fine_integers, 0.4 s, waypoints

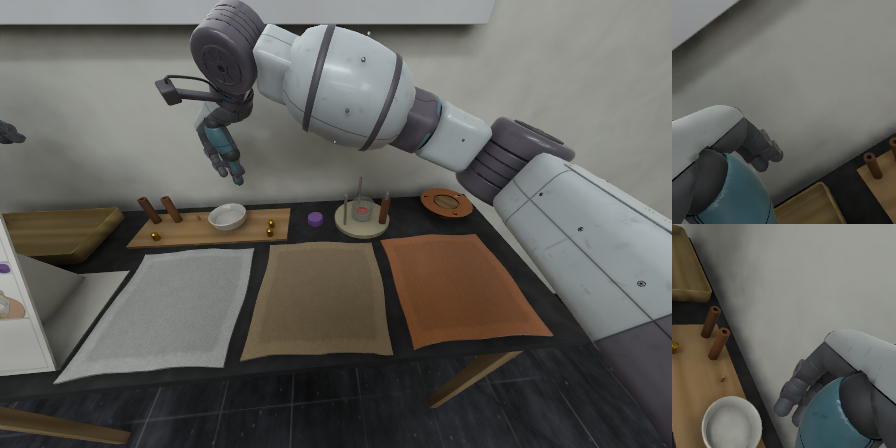R 732 188 161, -1 -1 -100, 76 65 -1, 35, tips 22 30 153, 30 85 154, 5 85 154. L 659 557 259, 0 0 -100, -100 0 0, 119, tips 21 13 152, 30 -130 154, 6 -130 154. Base. Head -5 42. Camera 262 -7 411, 74 -6 -67, -9 -100 0
73188,18780,16102,-13129,-28487,170,3459,2150,3030,15279,2970,8519,15445,533,8540,15430,65858,55734,25918,-22220,22208,30,11900,2138,1349,15194,2994,-12957,15361,580,-13008,15449,0,0,0,-872,7333

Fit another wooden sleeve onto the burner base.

75026,34009,15264,-13149,-28529,69,3480,2170,3039,15281,2967,8526,15442,536,8585,15427,65867,55741,25909,-22221,22215,-1,11900,2138,1349,15194,2994,-12957,15361,580,-13008,15449,3,1,0,-872,7333
